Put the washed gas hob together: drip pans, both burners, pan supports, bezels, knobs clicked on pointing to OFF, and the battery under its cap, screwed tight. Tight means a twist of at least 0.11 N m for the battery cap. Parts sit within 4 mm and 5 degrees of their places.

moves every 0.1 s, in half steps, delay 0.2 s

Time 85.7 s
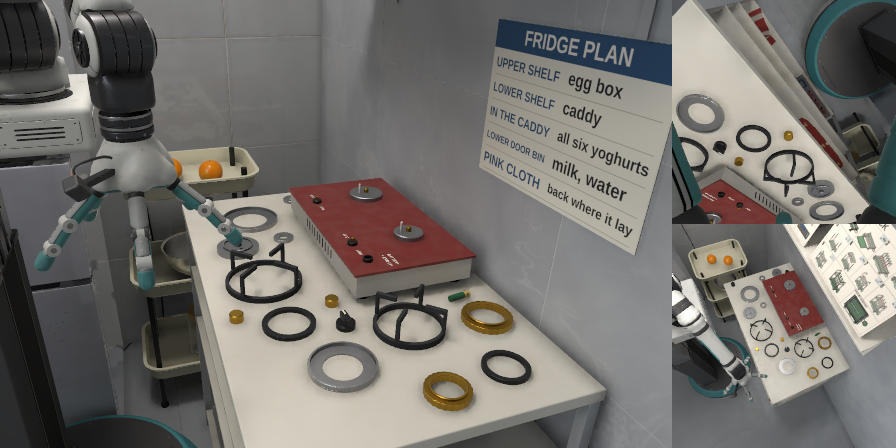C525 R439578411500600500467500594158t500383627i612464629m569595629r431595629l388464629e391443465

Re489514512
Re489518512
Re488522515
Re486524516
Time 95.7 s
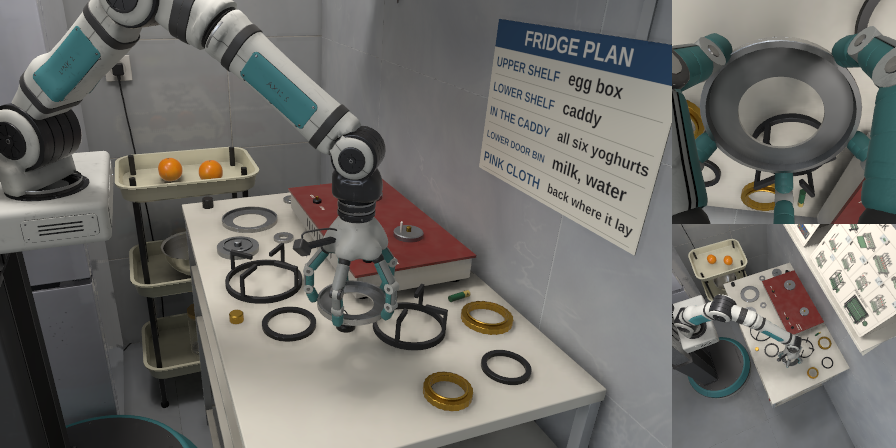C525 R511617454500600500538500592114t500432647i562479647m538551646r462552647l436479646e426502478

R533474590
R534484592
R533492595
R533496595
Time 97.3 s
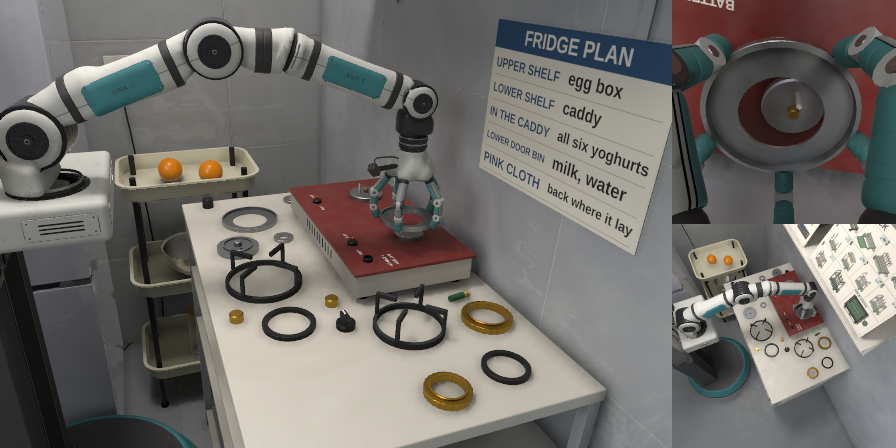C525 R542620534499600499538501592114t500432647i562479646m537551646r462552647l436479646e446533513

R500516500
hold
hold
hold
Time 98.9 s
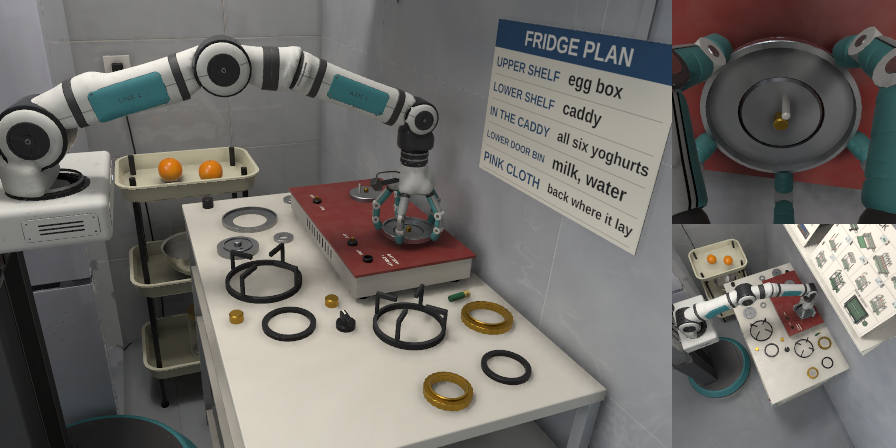C525 R543627535500600500538500592114t500432647i562479646m537551646r462552647l436479646e447537514

R497510499
hold
hold
Rt500512500i482506499m489485499r511485499l519506500
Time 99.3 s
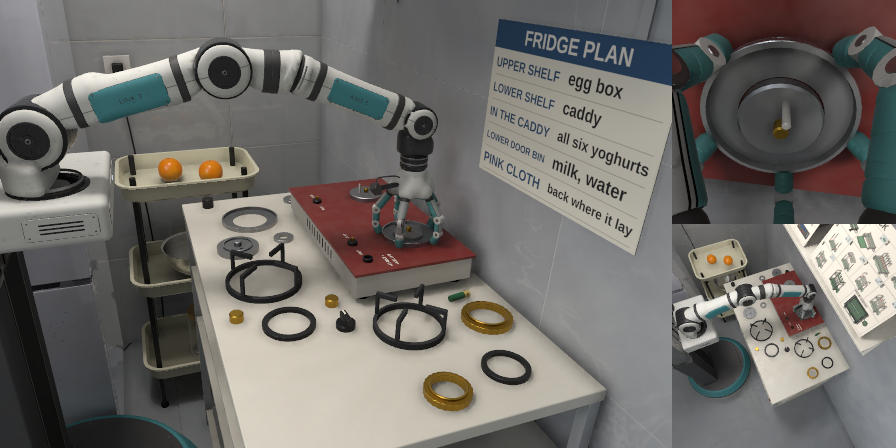C525 R543629535500600500538500592115t500431647i563479646m538551646r462552647l435479646e447537514

Rt500504500i495502500m497495500r503496500l505502500
Rt500499500i501500500m500501500r500501500l499500500
hold
Rt500499500i501500500m500501500r500501500
R499496498i499500500m500499500r500499500
R499484498t500498500i501500500m501501500r499501500l498499500
R496468500t500495500i505498500m504506500r496505500l494498500
R478450509t500493500i510497500m508511500r493509500l490497500
R454442521t500491500i511497500m508511500r493510500l490497500
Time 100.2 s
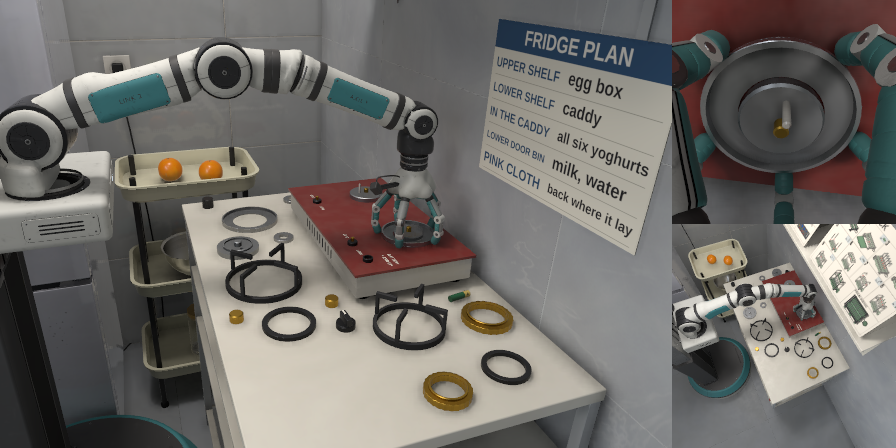C525 R543627535500600500538500592120t500429646i565478646m539553646r461554646l433478646e447536514

R431452534t500491500i511497500m507510500r493509500l490497500
R417468540t500490500i510497500m506508500r494509500l491497500
R412480544t500492500i509497500m505507500r495508500l492497500
R411486546l496499500
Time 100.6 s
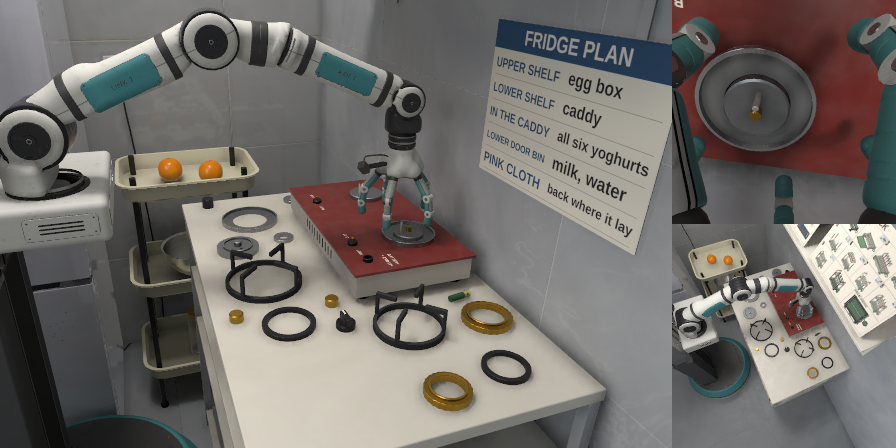C525 R532617541500600500538500592147t500418646i577475647m548566647r452565647l421474646e437517516

R408492546m501502500
R408494546
R410496545
R410496545
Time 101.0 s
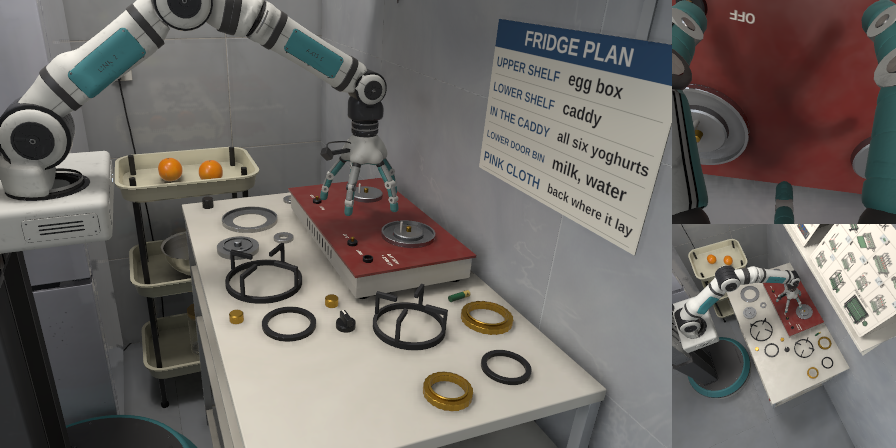C525 R512615552500600500538500592158t500411646i585472646m552571646r448572647l415473646e425504520

R410498545
R408498546
R410498545
R410498545
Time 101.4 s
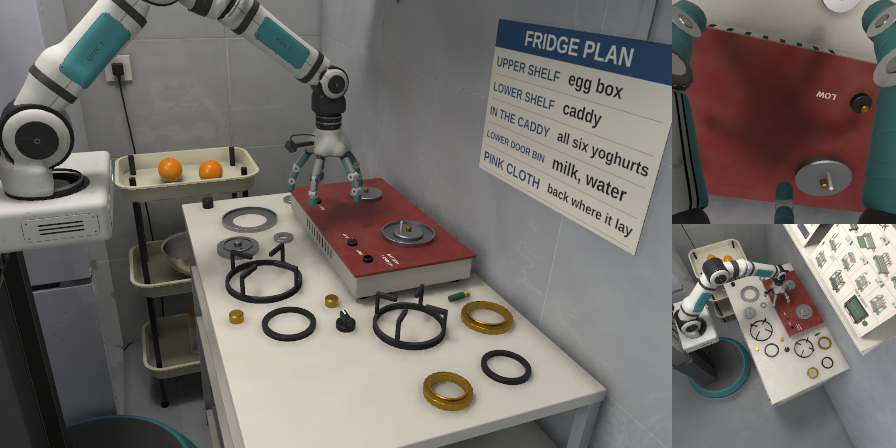C525 R492615563500600500538500592158t500411646i585472647m552571646r448572647l415473646e414496523

R410500545
R410504545
R411510542
R412518544
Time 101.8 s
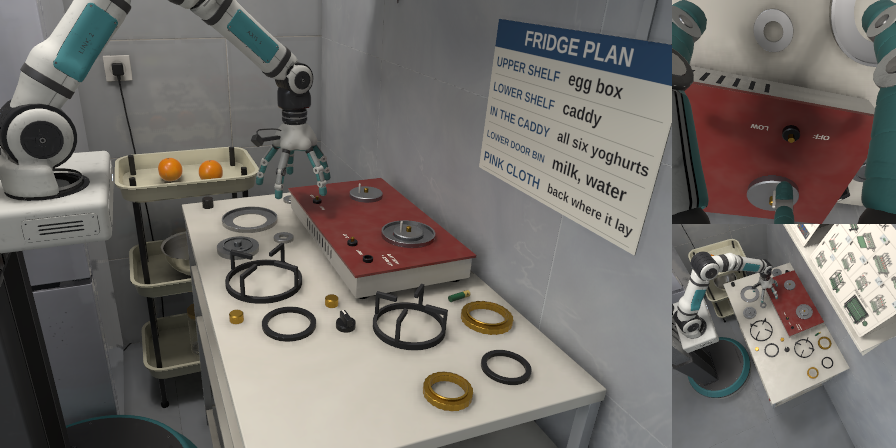C525 R472615574500600500538500592158t500411646i585472647m552571646r448572647l415473646e405491526

R415530541
R423542539
R436558530
R452568521
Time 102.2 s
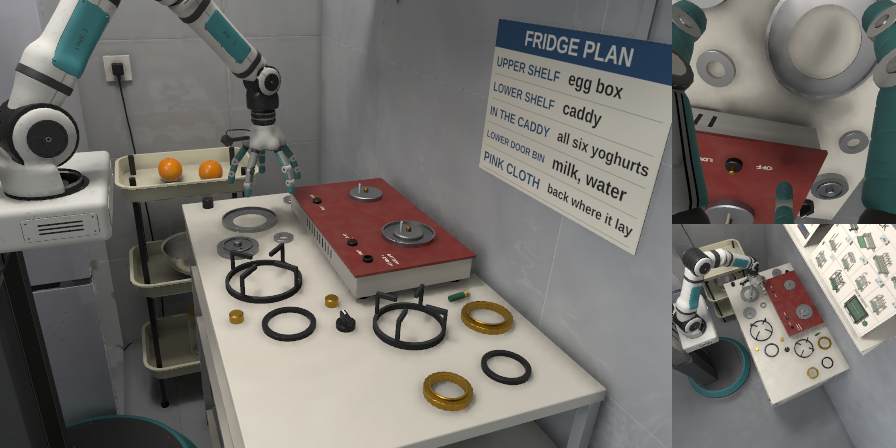C525 R453621584500600499538500592158t500411646i585472647m552571646r448572647l415473646e399491531

R474556511
R489538502
R496518498
hold
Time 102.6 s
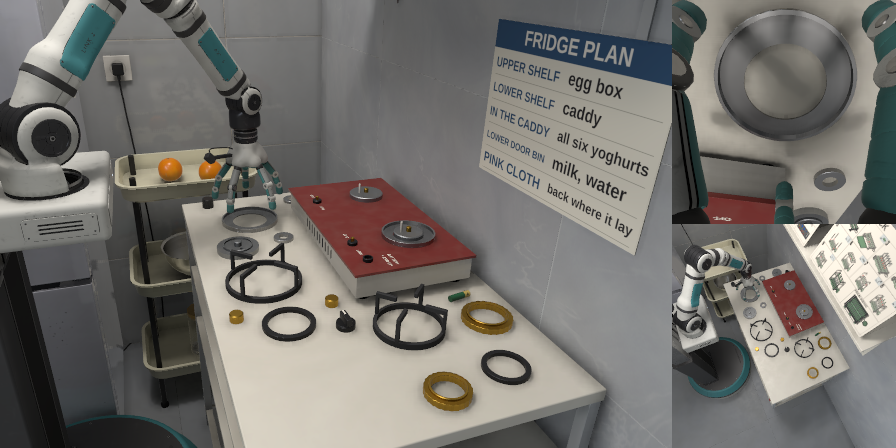C525 R445634589500600499538501592158t500411646i585472647m552571646r448572647l415473646e401495538

hold
R501510497
R502526496
R502536496
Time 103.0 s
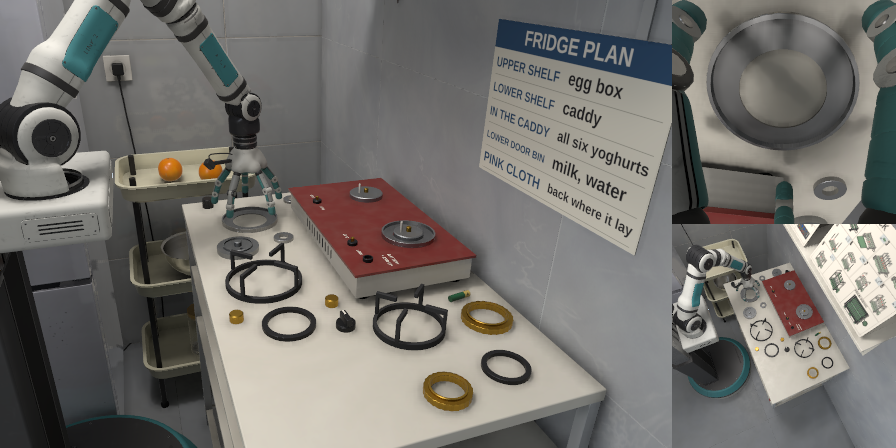C525 R444636589500600500538500592158t500411646i585472647m552571646r448572647l415473646e402496539

R501538497
R499532498
R499522498t500503500i498501500m499498500r501498500l502501500
R499510498t500506500i495502500m497496500r503496500l505502500
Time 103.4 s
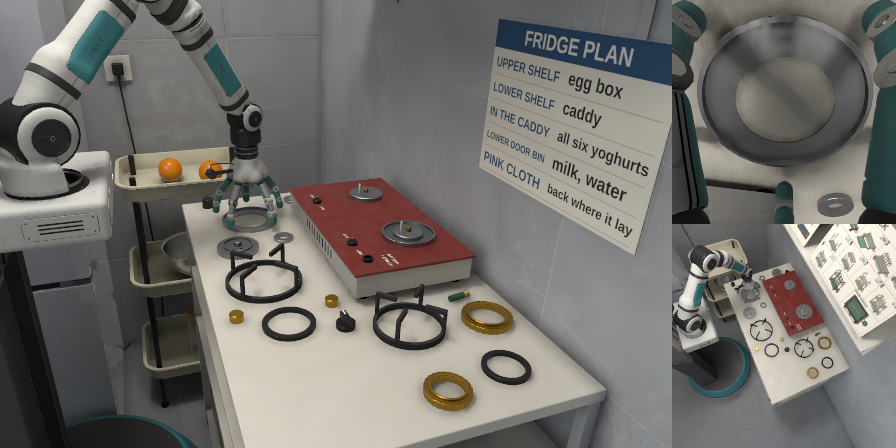C525 R445644589500600500538500592158t500411646i585472647m552571646r448572647l415473646e405501542

R499502498m497496500
Rt500504500i496501500m497496500r502496500l505501500
Rt500502500i496501500m497496500r502496500l505501500
Rt500502500i496501500m497496500r502496500l505501500
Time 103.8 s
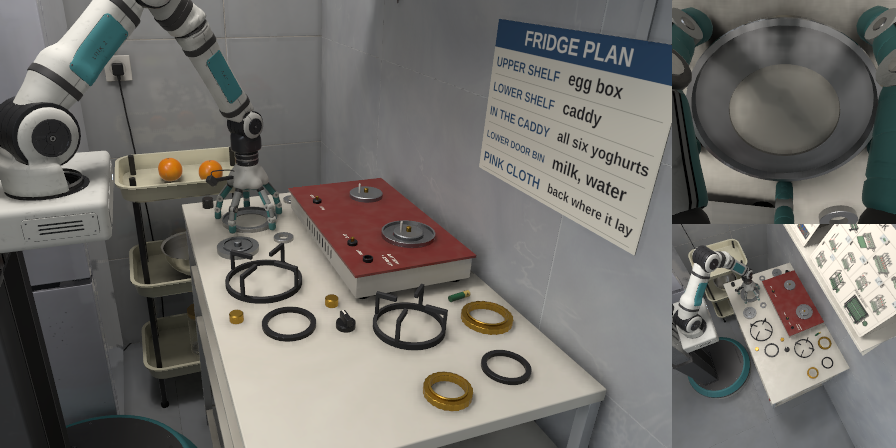C525 R445647589500600500538500592148t500418647i579474647m548566647r451567647l421475647e406502543

Rt500502500i496501500m497496500r503497500l504501500
Rt500503500i501500500m500501500r501500500l499500500
Rt500502501i495502501m496495501r503496501l506502501
Rt500509503i485505503m490486503r509487503l516506503
Rt500516503i474508503m483477503r516478503l526509503
R499496498t500518502i473509502m482476502r517477502l528509502
R499482498
R501462497
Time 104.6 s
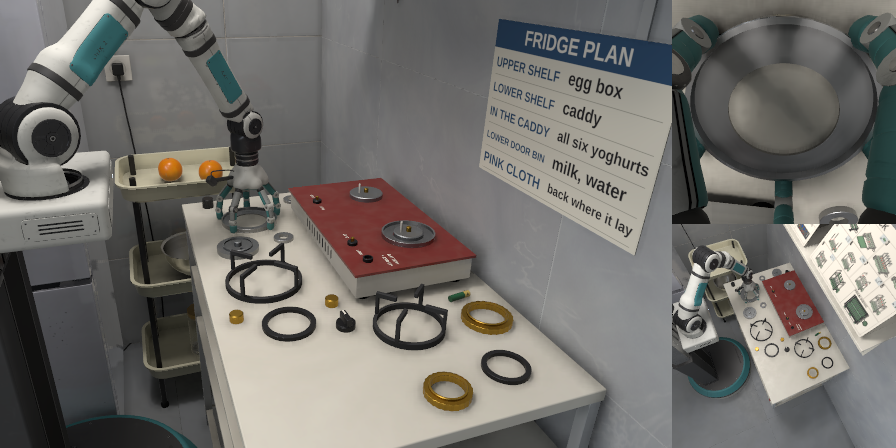C525 R445647589500600500538500592141t500420648i575475647m546563647r454563647l425475647e406501543

R506432499
R515408498l527509502
R531400500
R549406502
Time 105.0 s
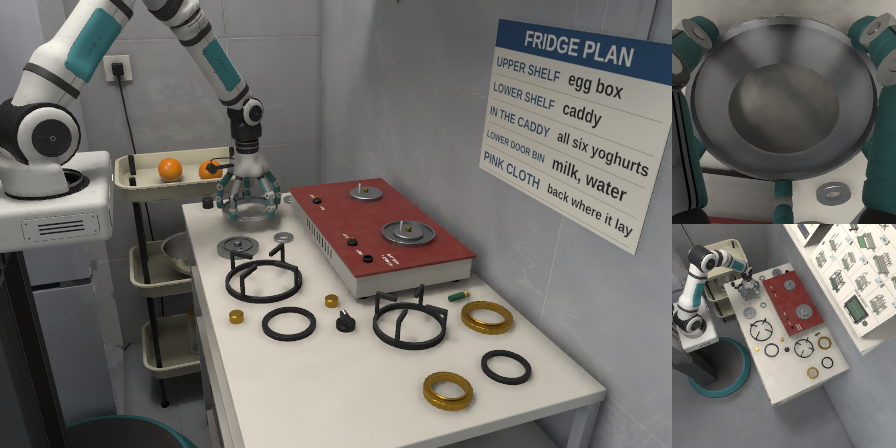C525 R446633589500600500538500592141t500421647i575475647m546563647r454563647l425475647e401495537

R570426503
R588448504
R599470507
R603488506
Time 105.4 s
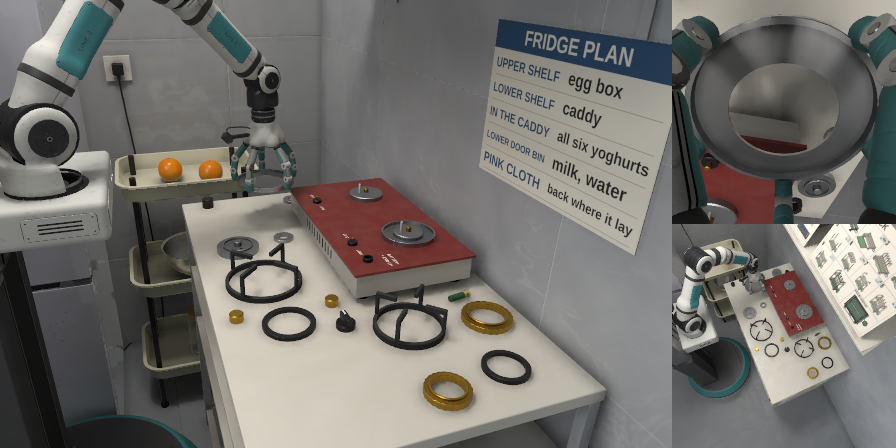C525 R462616590500600500538500592141t500421647i575475647m546563647r454563647l425475647e403493532

R605496505501500497500
R606498504
R605498505
R605498505
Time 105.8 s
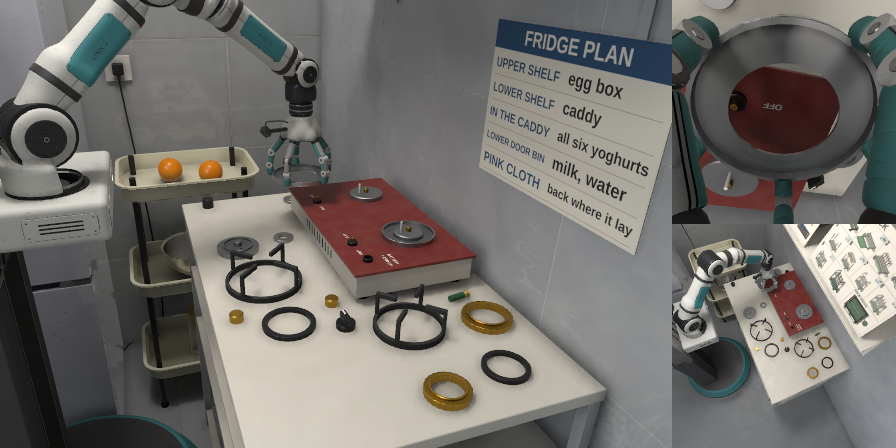C525 R485615591500600500538500592141t500421647i575475647m546563647r454563647l425475647e415503536

R605500505
R603506506
R590518505
R580530504
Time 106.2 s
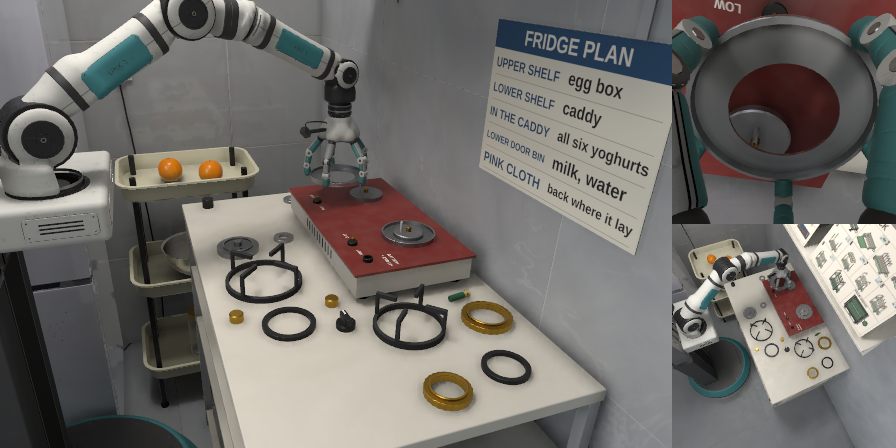C525 R509616593500600500538500592141t500421647i575475647m546563647r454563647l425475647e429521539

R556534503
R528534499
R509520499
hold
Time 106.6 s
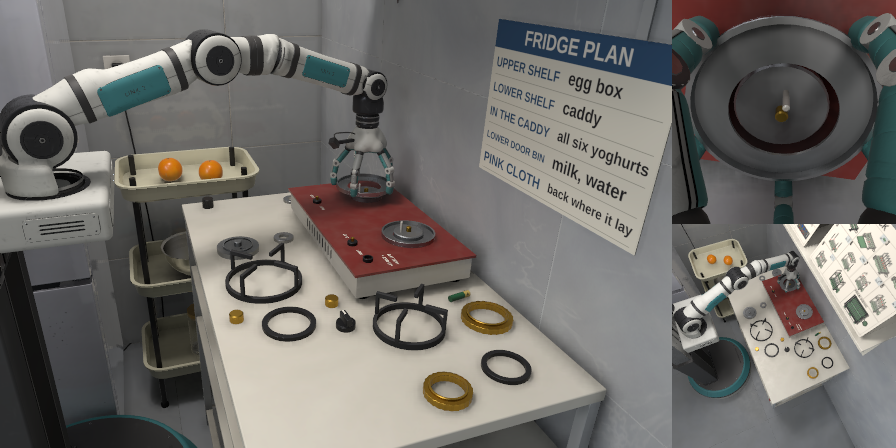C525 R522624593500600500538500592141t500421647i575475647m546563647r454563647l425475647e437539540

R499498498
hold
hold
R499500498
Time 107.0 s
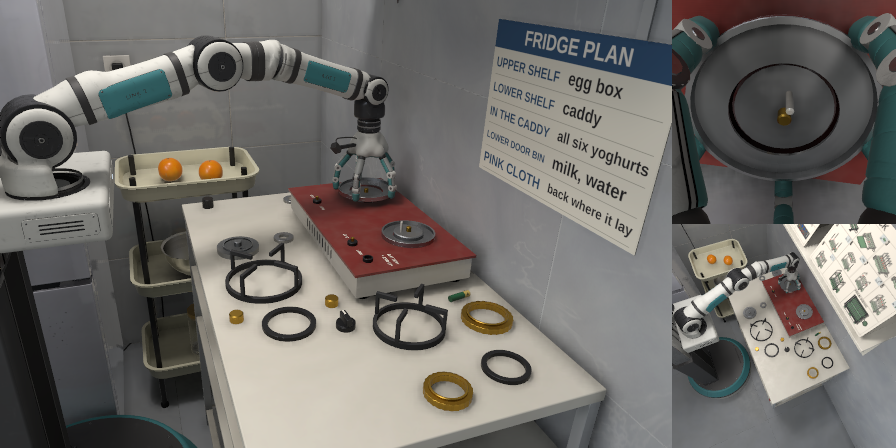C525 R522625594501600500538500592141t500421647i575475647m546563647r454563647l425475647e437540541

R498504497
R496508498
R497508499
R499508498
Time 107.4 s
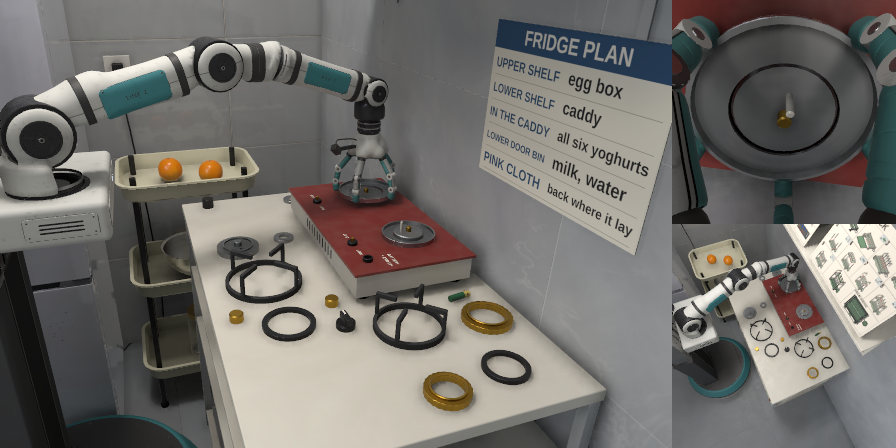C525 R522627594501600500538500592141t500421647i575475647m546563647r454563647l425475647e437540541

R498506497
R498506497
R498504497
R498502497
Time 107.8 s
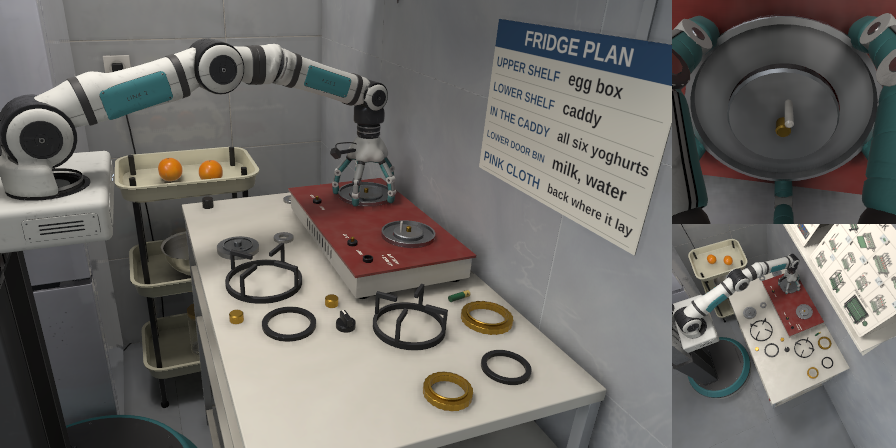C525 R522629594501600500538500592141t500421647i575475647m546563647r454563647l425475647e438541541

hold
hold
Rt500509501i485506502m491487502r510488502l515505502
R499500498t500501500i499501500m499499500r501499500l501500500
